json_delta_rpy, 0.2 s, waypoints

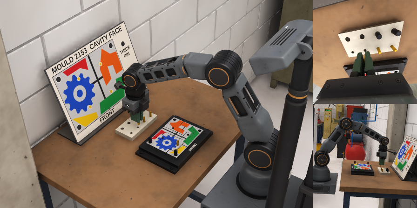R 534 87 67, 1 0 -100, 0 -100 0, 6. Base. Camera -335 1098 1165, 48 -63 -62, -80 -60 -2

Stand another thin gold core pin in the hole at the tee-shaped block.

{"arm": {"position": {"x": -27.1, "y": 3.0, "z": 10.1}, "rotation": {"roll": 0.0, "pitch": 0.1, "yaw": 0.0}, "grip": 0.00}, "base": {"forward": 0.2, "left": 0.0, "turn_left": 0.0}}
